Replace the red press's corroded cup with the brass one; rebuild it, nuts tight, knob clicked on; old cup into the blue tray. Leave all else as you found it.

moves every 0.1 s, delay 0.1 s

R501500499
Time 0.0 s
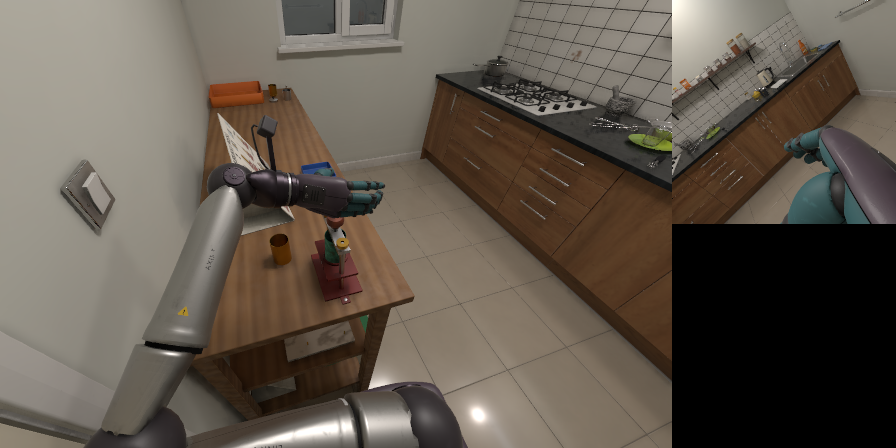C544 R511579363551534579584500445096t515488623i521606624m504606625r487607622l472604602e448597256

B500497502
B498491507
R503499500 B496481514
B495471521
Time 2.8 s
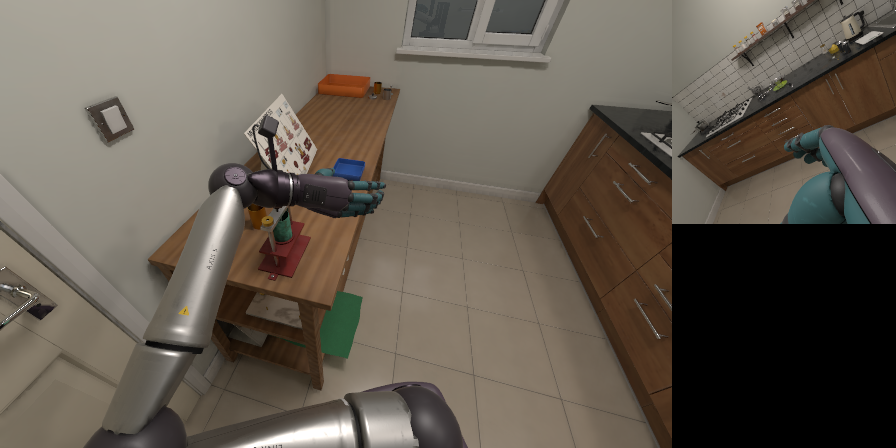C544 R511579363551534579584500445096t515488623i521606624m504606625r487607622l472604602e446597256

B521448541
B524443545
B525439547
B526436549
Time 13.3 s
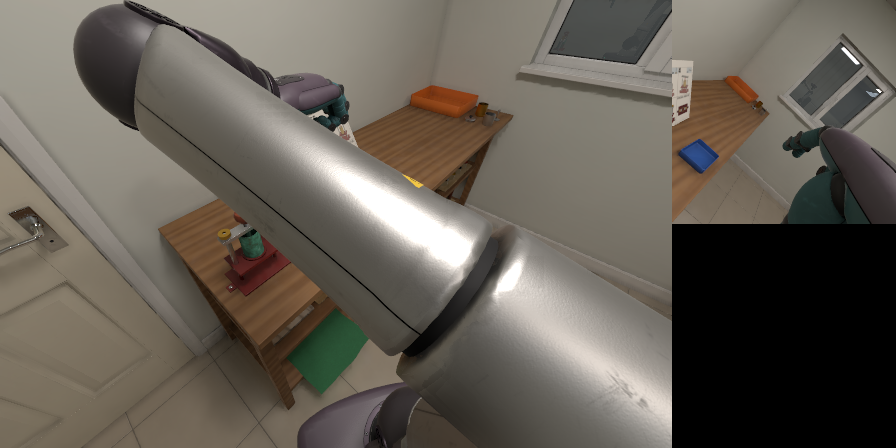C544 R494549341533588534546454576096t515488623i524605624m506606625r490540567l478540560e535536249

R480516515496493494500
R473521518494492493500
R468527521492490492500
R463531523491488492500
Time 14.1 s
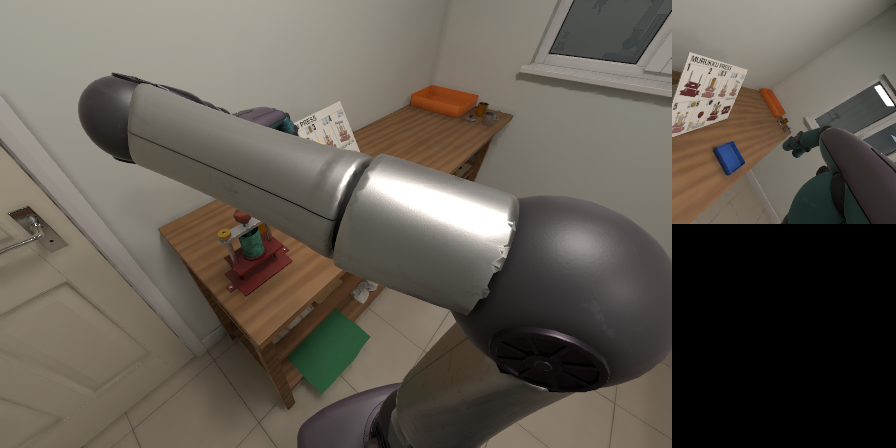C544 R474566354540588527519463591096t515488623i524605624m506606625r490540567l478540560e529535276

R458542519486481499500e498514564
R461541516487481501500e501518564
R464537514487481504500e504523563
R468532512487482506500e507527561
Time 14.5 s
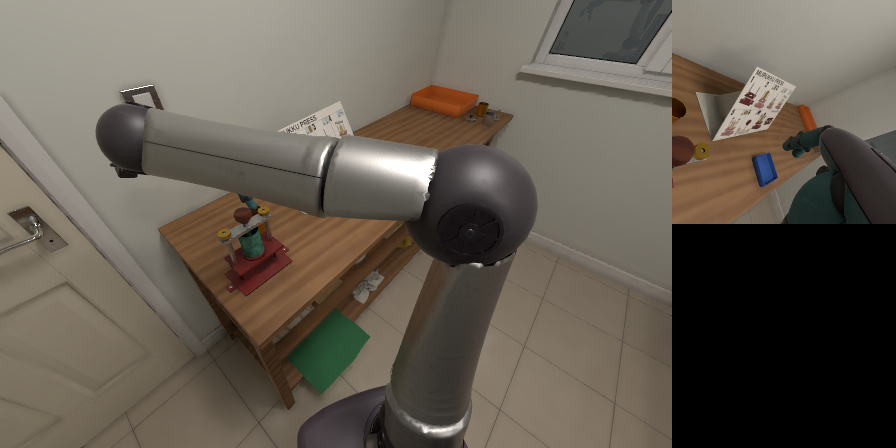C544 R459581360536591521497479598096t515488623i524605624m506606625r490540567l478540560e529541298

R472526511487483508500e509531559
R476521511488485510500e511534555
R481516510489487511500e513535551
R486511511490489512500e514536545
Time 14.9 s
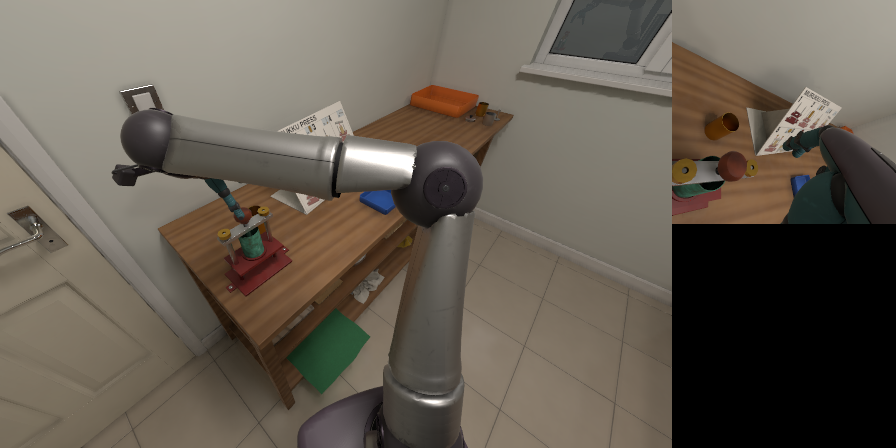C544 R448591364524596513479492598096t515488623i524605624m506606625r490540567l478540560e532551317

R490506511491491512500e514535539
R494503511493492512500e514533533
R497501510494494511500e513530528
R499500509495496510500e511526522
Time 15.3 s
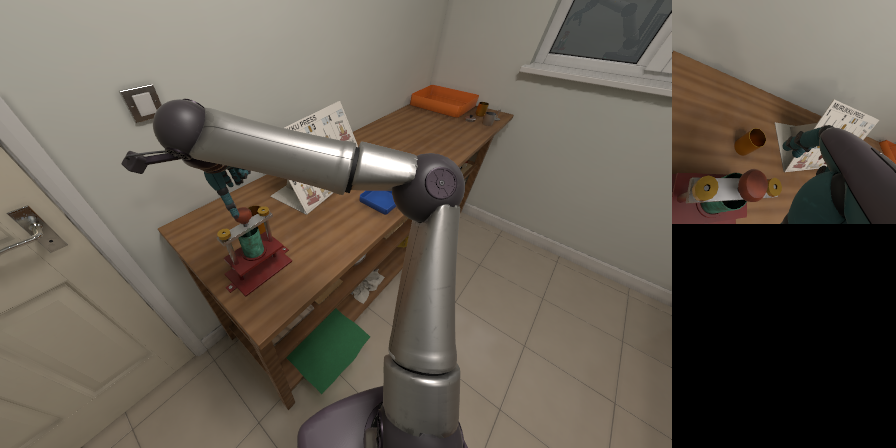C544 R444593368508600504468499595096t515488623i524605624m506606625r490540567l478540560e537563329

R501499508496497508500e508521517
R501499506497498506500e506515511
Re504509507
hold
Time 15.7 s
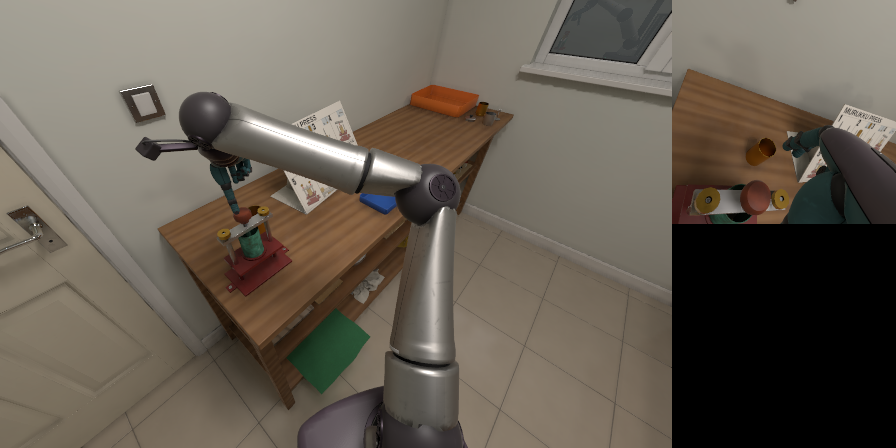C544 R443593370501600500466500594096t515488623i524605624m506606625r490540567l478540560e539568334

R501499499
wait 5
R501498498
hold
hold
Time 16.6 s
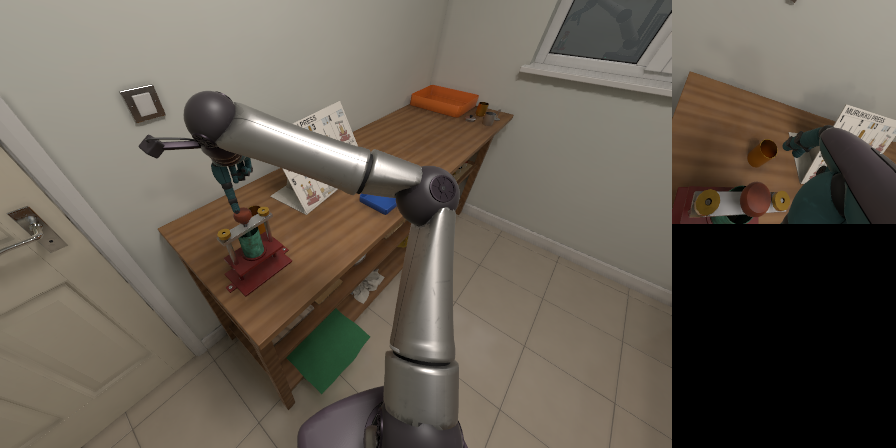C544 R443593370500600500466500594096t515488623i524605624m506606625r490540567l478540560e539569334

hold
R502506501t500503501i500496501m500496500
R502513502t500512501i500485501m500488500
R503520503m500488500
